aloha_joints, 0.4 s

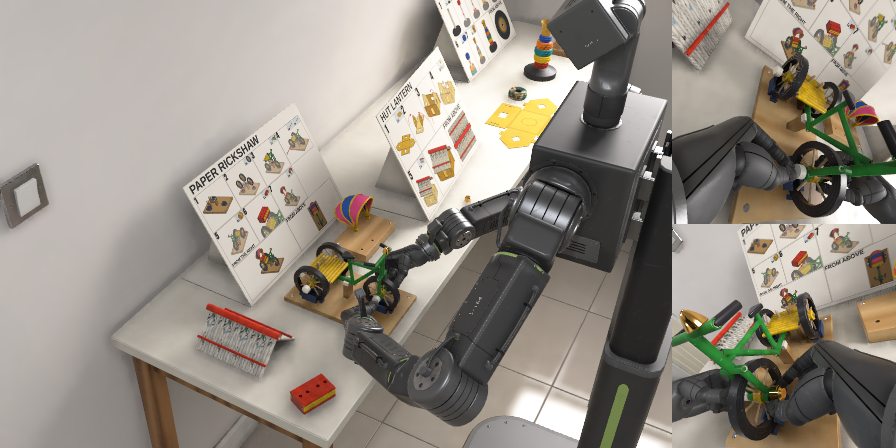R joints 13 26 -58 104 14 -26 96, 402 82 831, -6 91 -41, 98 -3 -21, 7, tips 12 25 105, 13 51 105, 6 38 54, -8 35 48, -18 35 44. L joints 9 59 -49 103 116 -22 31, 401 146 833, -13 -97 -22, -84 -1 54, 0, tips 12 -36 104, 14 -44 105, 6 -37 54, -8 -36 48, -18 -34 44. Torso joints 760. Base. Camera -133 1268 1984, 39 -70 -60, -88 -48 0
[0.160, 1.029, -0.847, 1.801, 2.023, -0.381, 0.545, 0.00, 0.012, -0.036, 0.104, 0.014, -0.044, 0.105, 0.006, -0.037, 0.054, -0.008, -0.036, 0.048, -0.018, -0.034, 0.044, 0.225, 0.451, -1.011, 1.822, 0.249, -0.457, 1.679, 0.08, 0.012, 0.025, 0.105, 0.013, 0.051, 0.105, 0.006, 0.038, 0.054, -0.008, 0.035, 0.048, -0.018, 0.035, 0.044, 0.760, 0.000, 0.000, 0.000]

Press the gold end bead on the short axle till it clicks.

[0.160, 1.030, -0.847, 1.801, 2.023, -0.380, 0.546, 0.00, 0.013, -0.043, 0.102, 0.015, -0.037, 0.103, 0.006, -0.037, 0.055, -0.008, -0.035, 0.049, -0.017, -0.034, 0.045, 0.222, 0.469, -1.009, 1.833, 0.257, -0.452, 1.679, 0.18, 0.012, 0.020, 0.104, 0.012, 0.057, 0.105, 0.006, 0.038, 0.058, -0.008, 0.034, 0.052, -0.017, 0.033, 0.047, 0.761, 0.000, 0.000, 0.000]
